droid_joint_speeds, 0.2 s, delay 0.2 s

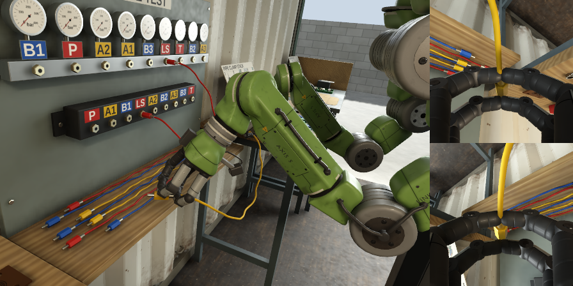R joints -19 -29 54 110 94 144 72, 443 -190 145, 45 -32 -83, 58 81 0, 0, tips 18 -6 130, 18 7 130, -18 5 131, -18 -5 131. L joints 5 -39 62 108 119 125 69, 443 299 148, 46 32 -83, -58 82 0, 0, tips 18 6 130, 18 -7 131, -18 -5 132, -18 6 132. Torso joints 666. Base. Camera 176 708 452, 37 -86 -36, -90 -43 10

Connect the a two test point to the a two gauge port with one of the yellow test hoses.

[0.01, 0.07, 0.64, -0.37, -0.10, 0.23, -0.64, 1.00, 0.000, -0.012, 0.010, 0.000, 0.028, 0.017, 0.000, 0.025, 0.018, 0.000, -0.028, 0.023, -0.25, 0.09, 0.57, -0.23, -0.24, 0.36, -0.48, 1.00, -0.002, 0.029, 0.020, 0.000, -0.037, 0.034, 0.000, -0.037, 0.033, 0.000, 0.038, 0.037, 0.000, 0.000, 0.000, 0.00]
